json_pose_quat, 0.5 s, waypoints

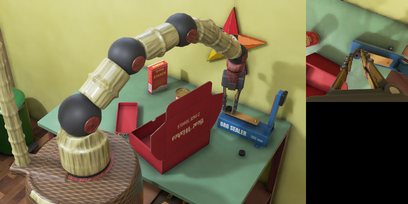R 663 -411 111, -1 1 -100, 0 -100 -1, 27. Base. Camera -898 -463 1425, 74 19 -64, 24 -97 -1
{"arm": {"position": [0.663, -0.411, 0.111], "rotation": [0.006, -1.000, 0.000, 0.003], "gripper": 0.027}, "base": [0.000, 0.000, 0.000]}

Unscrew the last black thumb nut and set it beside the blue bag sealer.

{"arm": {"position": [0.664, -0.412, 0.111], "rotation": [0.007, -0.841, -0.542, -0.001], "gripper": 0.017}}
